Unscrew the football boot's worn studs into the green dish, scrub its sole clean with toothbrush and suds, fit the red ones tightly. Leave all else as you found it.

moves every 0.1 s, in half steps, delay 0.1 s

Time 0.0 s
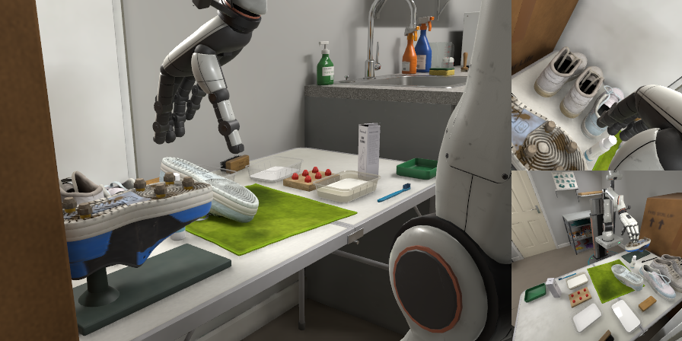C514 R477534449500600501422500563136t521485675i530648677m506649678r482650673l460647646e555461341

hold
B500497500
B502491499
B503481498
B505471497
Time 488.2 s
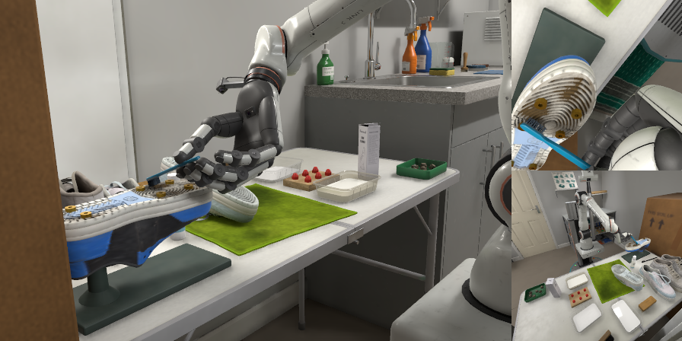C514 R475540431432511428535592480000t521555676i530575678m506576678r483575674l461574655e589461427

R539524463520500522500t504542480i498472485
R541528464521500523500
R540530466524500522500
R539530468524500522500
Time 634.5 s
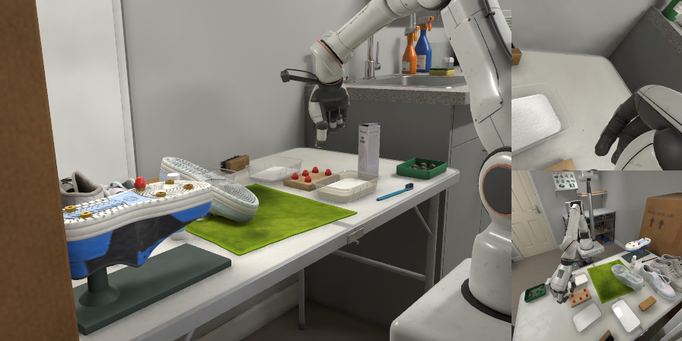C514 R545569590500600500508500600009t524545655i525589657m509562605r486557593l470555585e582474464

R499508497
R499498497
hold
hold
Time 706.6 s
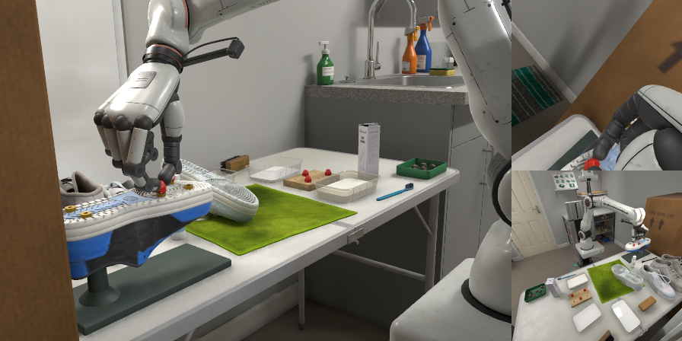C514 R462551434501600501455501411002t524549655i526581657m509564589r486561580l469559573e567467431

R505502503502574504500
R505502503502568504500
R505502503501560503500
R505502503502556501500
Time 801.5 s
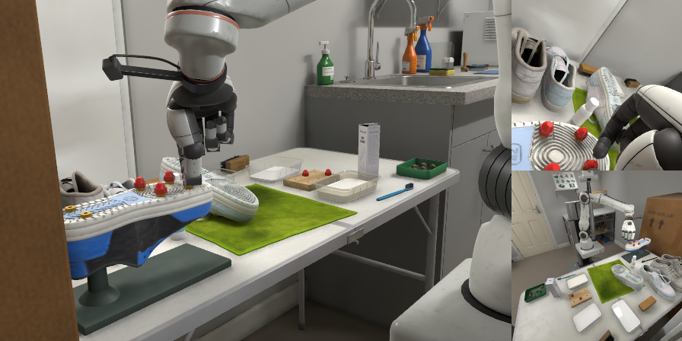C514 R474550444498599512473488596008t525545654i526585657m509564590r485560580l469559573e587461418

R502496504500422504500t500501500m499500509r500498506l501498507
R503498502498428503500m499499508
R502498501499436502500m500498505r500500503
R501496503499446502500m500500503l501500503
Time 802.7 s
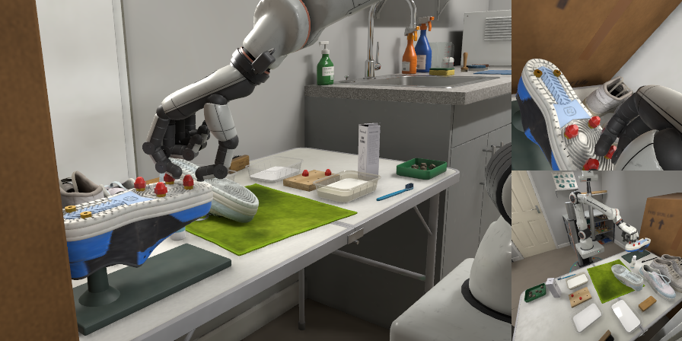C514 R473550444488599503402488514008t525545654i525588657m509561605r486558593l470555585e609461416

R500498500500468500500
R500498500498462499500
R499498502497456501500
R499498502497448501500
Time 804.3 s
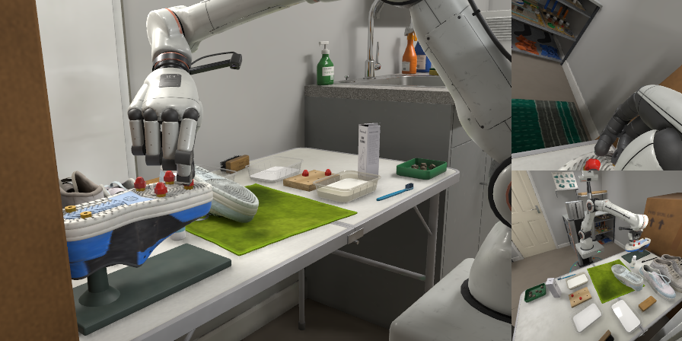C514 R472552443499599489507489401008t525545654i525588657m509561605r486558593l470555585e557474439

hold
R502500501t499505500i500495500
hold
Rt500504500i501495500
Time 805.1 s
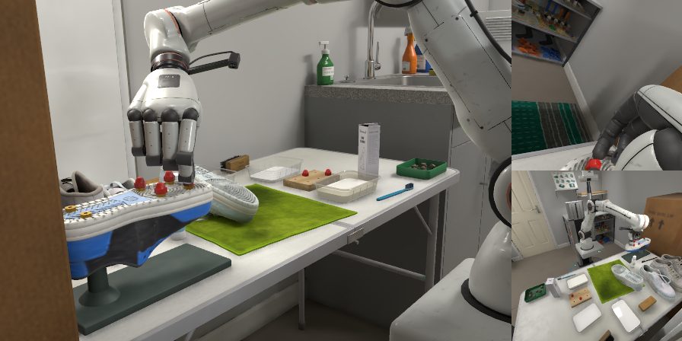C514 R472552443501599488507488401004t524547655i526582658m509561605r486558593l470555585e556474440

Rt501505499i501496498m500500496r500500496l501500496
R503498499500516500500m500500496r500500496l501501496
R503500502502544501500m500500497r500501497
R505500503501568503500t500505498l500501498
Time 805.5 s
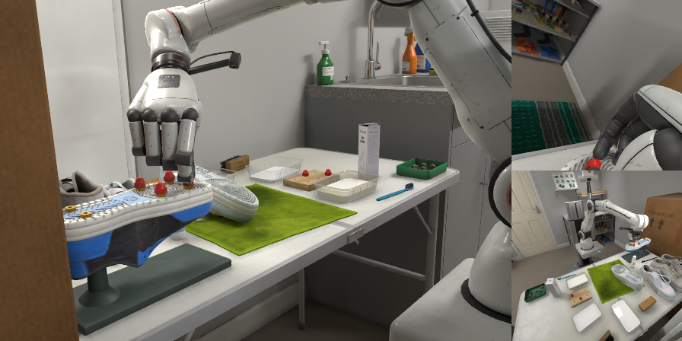C514 R472552443501599489498489401003t524548655i526581656m509562600r486558589l470556580e560472439

R505500503501584503500m500500498
R505500503501590503500
R506500501501590503500
R506500501502588504500
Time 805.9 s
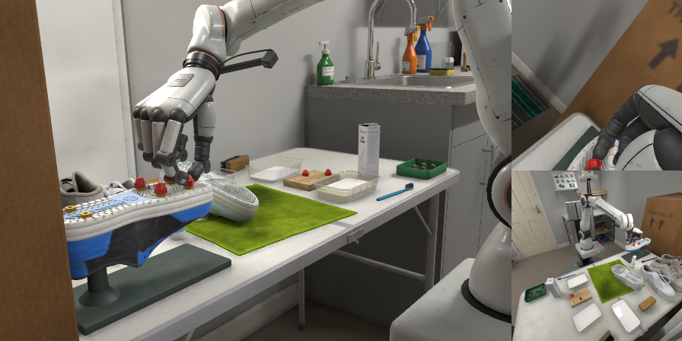C514 R472552444495599490447489416002t523548655i526581656m509562598r486558587l469557579e575465433

R506500501502584504500
R506500501502576504500
R507500500502566504500
R507500500503558502500t502505498i500496499m500501499r500500498l501500499
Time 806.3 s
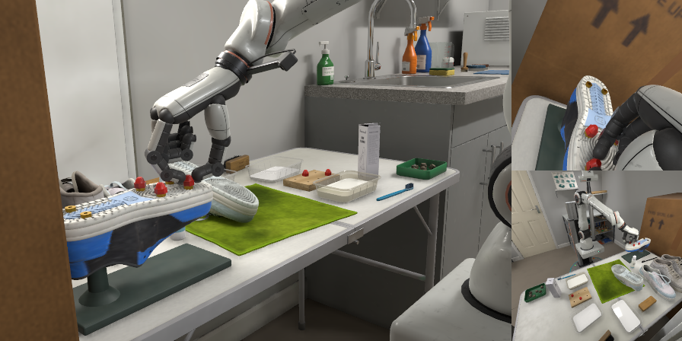C514 R472552444490599495408489462001t523549654i526581656m509562598r486558587l469557579e595460421

R504500500502548501500i500495498m500501498l501500498
R504502500502542501500t502505498m500501497r500501497l500501498
R504502500502536501500t502506497i501494497m500500497r500501497l500501498
R504502500502532501500i501493497m500500497l500501498
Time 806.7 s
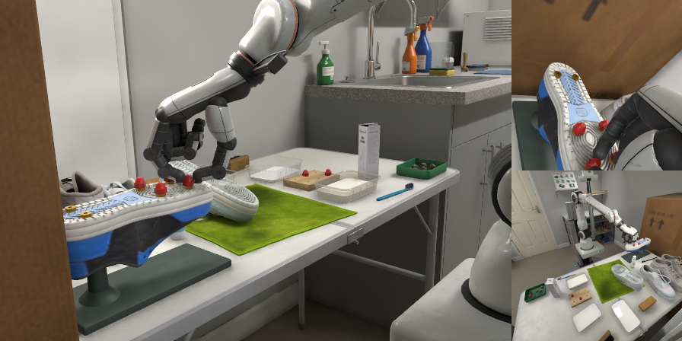C514 R473551445488599500401488499002t524549654i526582656m509563596r486559585l470557577e605460417

R504500500502528501500t502507497m500500497r499501498l501500498
R503500499503526499500i502492497r499501498l500501498
R503500499503526499500t502508496i502491496m500501498r500501497l500501498
R504502498502528501500
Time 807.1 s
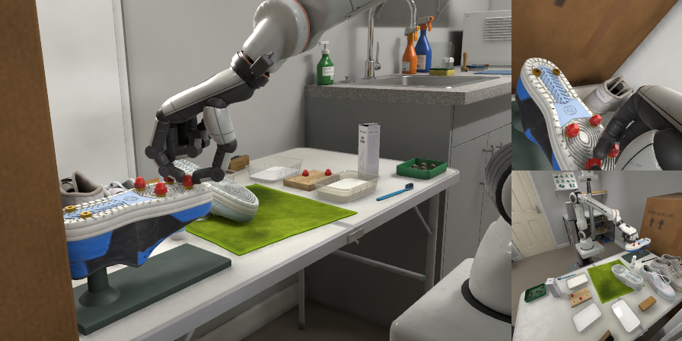C514 R473551445488599503403488523001t524549654i526581657m509563592r485560582l469559574e609461417

R504502498500530500500
R504502498500532500500i501492496m500500498r499501499l500500499
R506502499501536498500
R506502499501542498500
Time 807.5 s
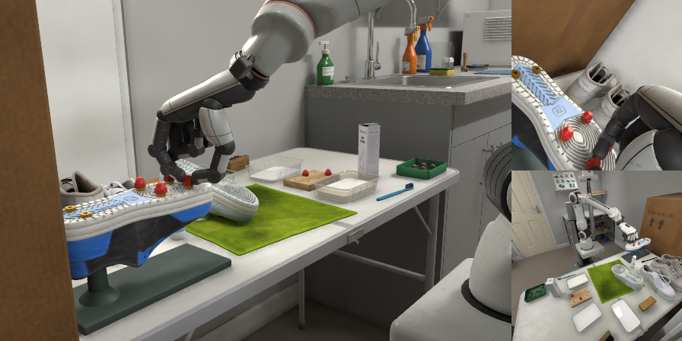C514 R473551444488599505410487542002t524549654i526582657m509564590r486560580l469559573e610461418

R503502499501554498500
R503500499501566498500
R504500498503574499500
R504500498503580499500
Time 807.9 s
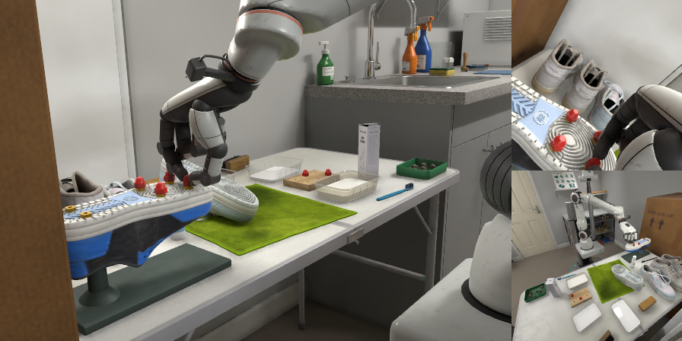C514 R473551444491599509433488574002t525549654i526582656m509564589r485561580l468559572e603460419

R502500497501584498500
R501500498501588498500
R501500498501584498500
R501500498499578497500
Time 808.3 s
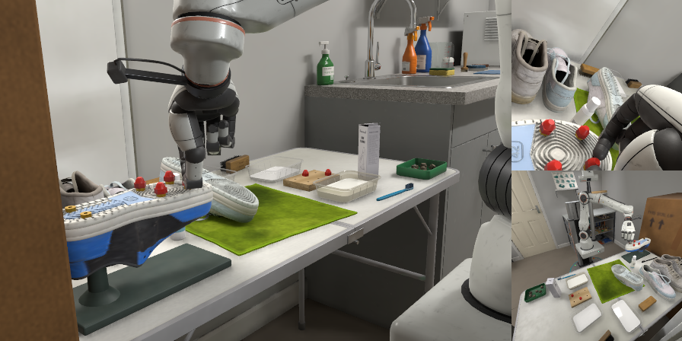C514 R474551444498599513497487599002t525549654i526581657m509564589r485561580l468559572e576463416

R501500498499550497500
R501500498499522497500
hold
R502500501
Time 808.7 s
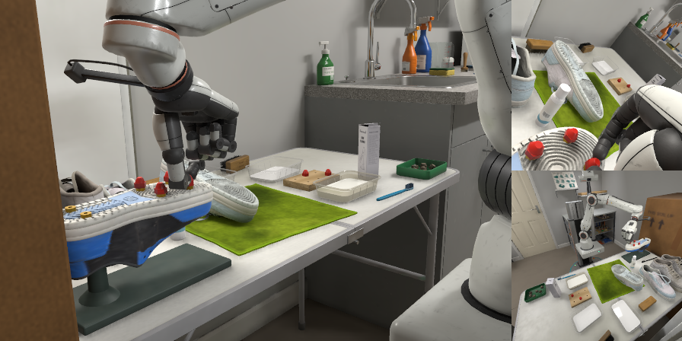C514 R474551444503599513527487595002t525549654i526581657m509564589r485561580l468559572e567466415

Rt501507497i501494497r500501499
Rt500504499i500497499
Rt500502499i500498499
Rt500501500i500499500r500499500
R503496502500488500500t500499500i500501500
R503490502500456500500t500498500i500502500
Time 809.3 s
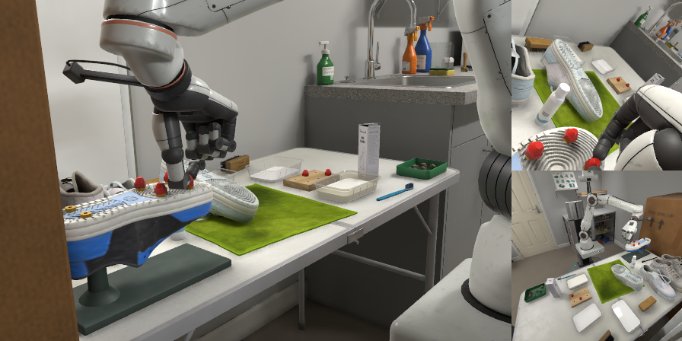C514 R474551444504599512527487595002t525549654i526581657m509564589r485561579l468559572e567466415

R503488502499430502500t500497500i500503500
R503490502499418502500t500497500i499505500m500500502r500500502l500499501
R503494502499414502500i499505500m500499508r500500505l501498505
R503496502499416502500m500499508r500499505l501499504
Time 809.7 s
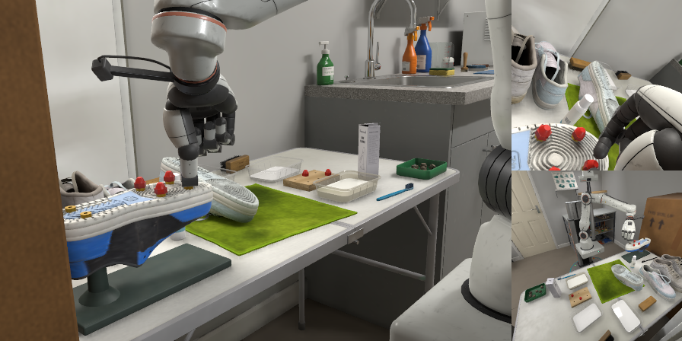C514 R474550444498599512475488596008t525545654i525586657m509563590r486560581l468558573e589461418

R502496504499418502500m500500509r500497509l501498507
R501496503498424503500m500500508r500498507l501500505
R502498501498430503500m500498505r500499506l500501504
R503496502498442503500m499500503r500500503l501500502
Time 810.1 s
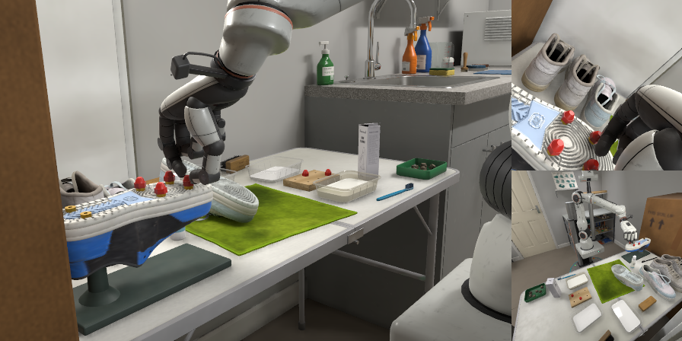C514 R473550444493599509430489570009t525545654i525588657m509562601r486557590l469556580e604460419

R502496504498450503500m499500502r500500502l500499502
R500496504500460504500
R500496504500466504500r500500501l501499501
R501496503499470502500l501499501
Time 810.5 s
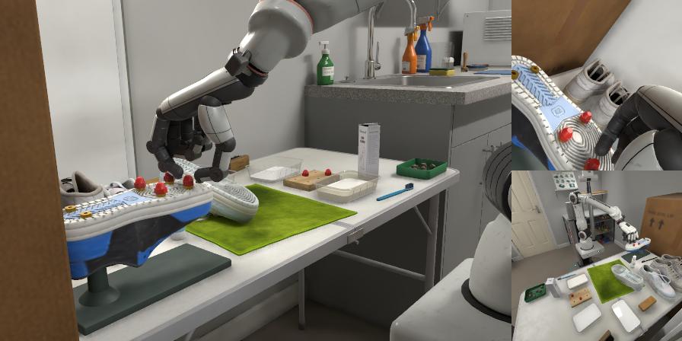C514 R473550444490599506408488538009t525545654i525589657m509561604r486557593l469556583e610461418

R501498503497472501500l501499501
R501498503497474501500
R501498503499474502500
R499498502499472502500
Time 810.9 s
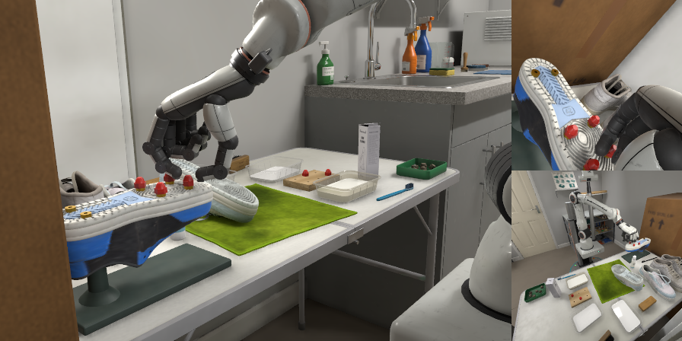C514 R473550444489599503402488517009t525545654i525589657m509561605r486557594l470555584e609461417

R499498502497468501500
R500498500498464499500
R500498500500460500500
R499498502499454502500
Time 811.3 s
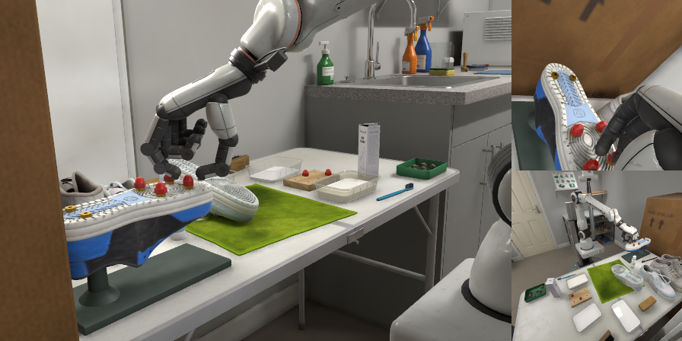C514 R473550444488599500401489494009t525545654i525589657m509561605r486557594l470555584e605460417

R499500502497446501500
R499504502498436499500
R500506500498428499500
R500508500497426498500
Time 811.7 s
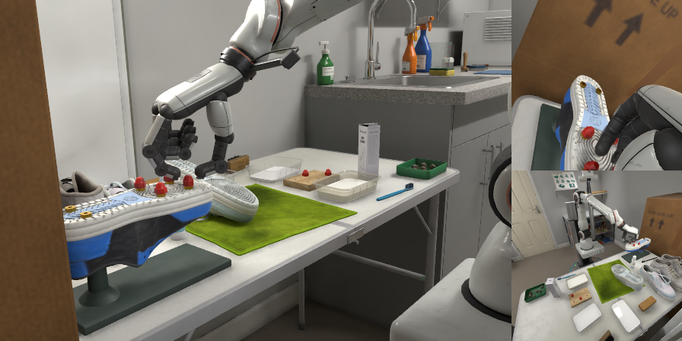C514 R472550444489599497411488455009t525545654i525589657m509561605r486557594l470555584e595460422

R499508502497432498500
R501506503498456496500
R503504502499484497500
hold
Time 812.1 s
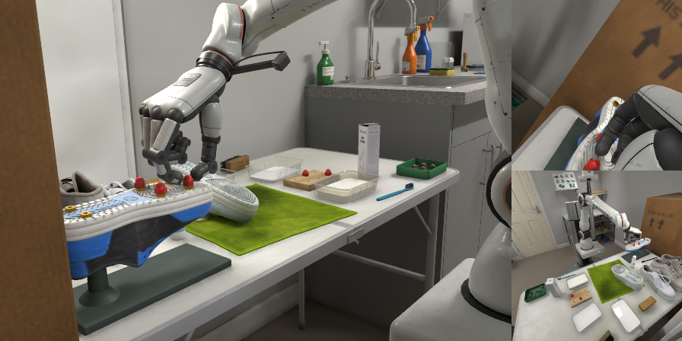C514 R472552444492599491441488420009t525545654i525589657m509561605r486557594l470555584e579463431

R503498499498500499500
R503498499
hold
Rt499502500i500497500
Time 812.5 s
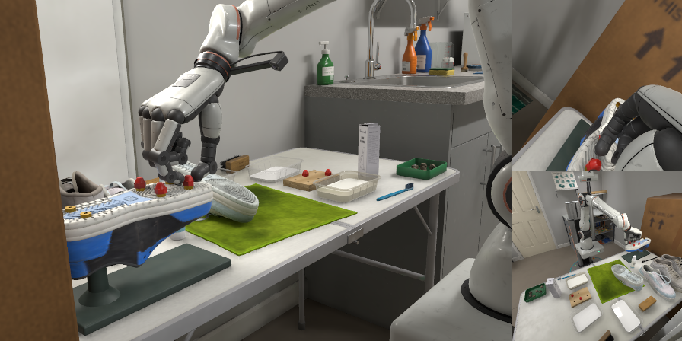C514 R472552444493599491442488420009t525545654i525589657m509561605r486557594l470555584e578463431

Rt500505500i501495500
Ri501494500
Rt500503500i501494499
Rt499498500i500494500
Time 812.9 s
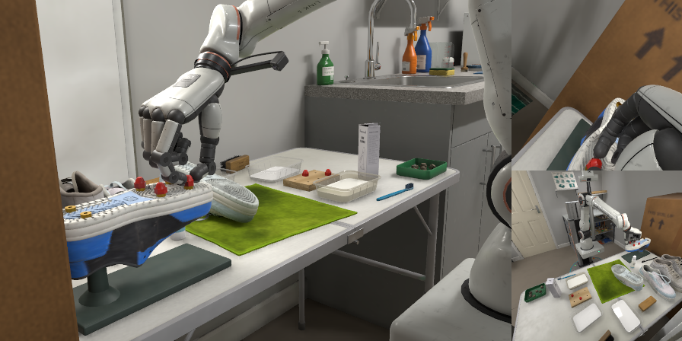C514 R472552444493599491442488420003t525548655i526584657m508561605r486557594l470555584e578463431

Rt500497500i500495500
Rt501507497i501492496m500500499r500500498l500501499
Rt502519491i503484489m500500496r500500496l501501497
Rt504527486i506475482m500500495r500500496l501501496
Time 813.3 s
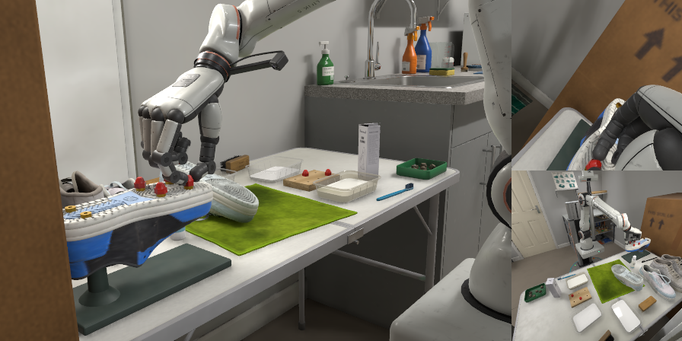C514 R472552444493599491442488420002t525548654i526581657m509561604r486557593l470556584e578463431

Rt503526486m500500495r500500496l501501496
Rt502527486i506473482m500500496r500500496l501501497
Rm500500496r500501496l501501497
Rm500500496r500501496l500501497
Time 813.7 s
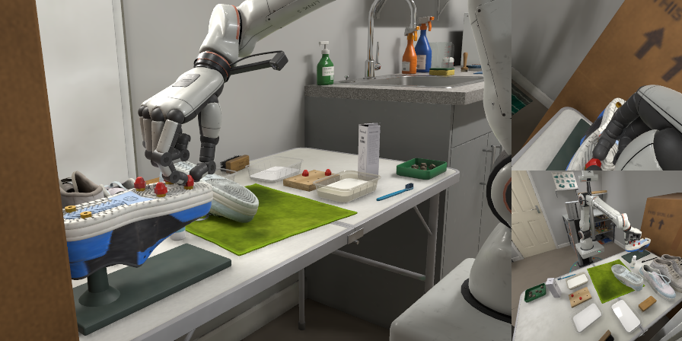C514 R472552444493599491442488420001t526549654i526581658m509562597r486558587l470557578e578463431

Rm500500496r500501496l500500497
Rm500500496r500501496l500501497
Rm500501496r499501496l500501497
R503500499500504500500
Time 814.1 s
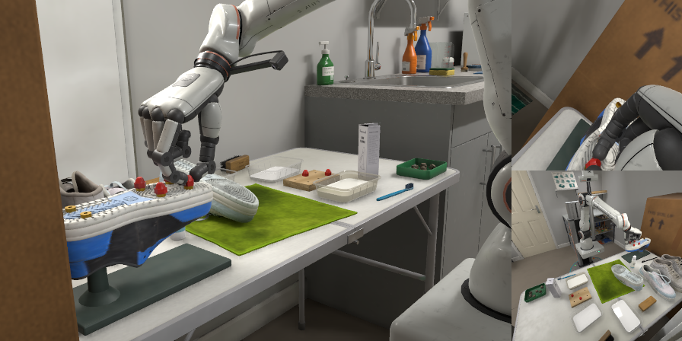C514 R472552444493599491442488420001t526550654i526581658m509562592r486559582l470558574e578463431

R503500499500526500500m500502498r499502498l500501498
R504500500500554500500
R504500500502572501500
R504500500502576501500
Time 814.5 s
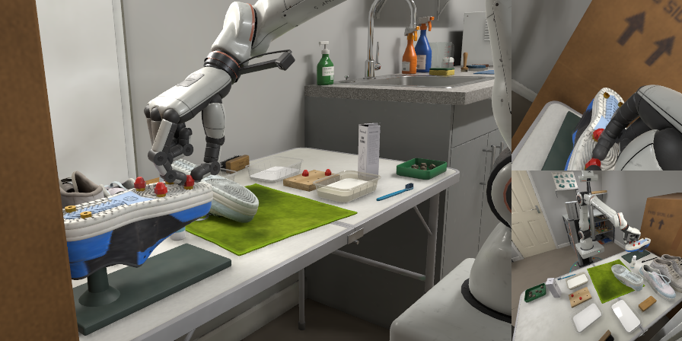C514 R472552444491599493422489438002t526550655i526581658m509564589r485560580l469560572e585462427

R504500500502570501500
R504500500502560501500
R504502500502552501500
R504502500503544502500
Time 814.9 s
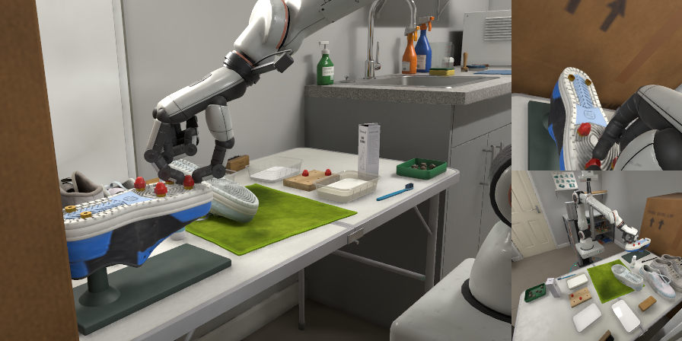C514 R472552445489599498401489487002t526550655i526581658m509564589r485560580l469560572e602460418

R504502500503538502500
R504502500502532501500
R504502500500530500500
R504502500500528500500
